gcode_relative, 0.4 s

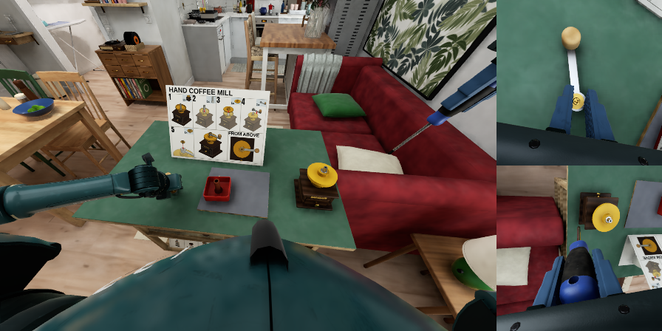R 434 -362 1243, 11 24 -97, -26 94 20, 32. L 431 317 885, 47 16 -87, 32 -95 0, 15. Base. Head 5 48. Camera 108 7 1394, 67 6 -74, 9 -100 0

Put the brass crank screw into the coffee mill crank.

T1 G91 G1 X0.0 Y0.0 Z0.0 A0.0 B0.0 C0.0 S0.0
T2 G91 G1 X0.4 Y0.0 Z-3.0
